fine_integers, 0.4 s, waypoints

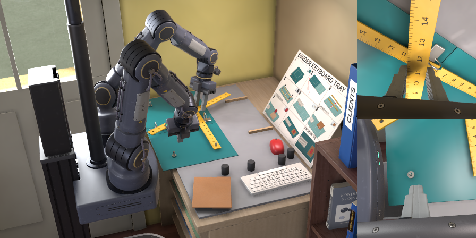R 274 -37 120, -1 47 -88, 100 0 -1, 0. L 436 248 72, -21 -12 -97, 47 -88 0, 29. Base. Camera -74 -1531 1111, 19 84 -51, 96 -26 -6
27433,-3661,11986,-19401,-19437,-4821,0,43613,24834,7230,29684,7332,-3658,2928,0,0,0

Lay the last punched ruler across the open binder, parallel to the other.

27442,-3682,11988,-19404,-19440,-4826,0,37689,26359,7209,26943,13440,-3356,2339,6,4,1
